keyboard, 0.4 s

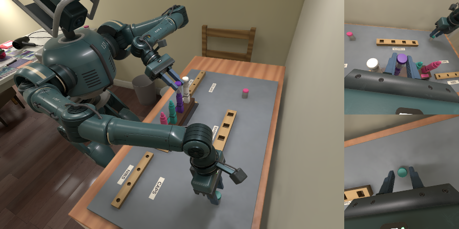R 65 542 257, 22 97 -11, -44 0 -90, 38. L -25 419 620, 65 54 -54, -64 1 -77, 25. Base. Camera 604, -7 67 74, 99 11 0

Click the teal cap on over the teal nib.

R> a1 f17 x24 L> f12 x11
